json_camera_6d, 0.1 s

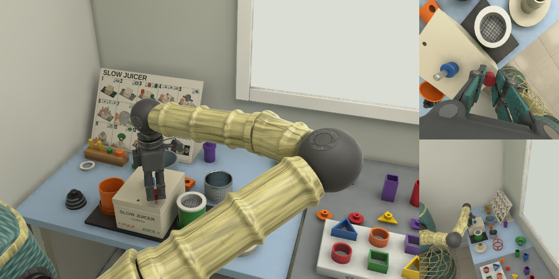R -148 139 1212, 1 85 52, 19 51 -84, 22. Base. Camera 926, -1 -85 -53
{"arm": {"position": [-0.148, 0.139, 1.212], "rotation": [0.981, -0.114, 0.159, 0.195, 0.510, -0.838], "gripper": 0.022}, "base": [0.000, 0.000, 0.000]}

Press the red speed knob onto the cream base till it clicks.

{"arm": {"position": [-0.148, 0.149, 1.217], "rotation": [0.981, -0.115, 0.158, 0.195, 0.510, -0.838], "gripper": 0.000}, "base": [0.000, 0.000, 0.000]}
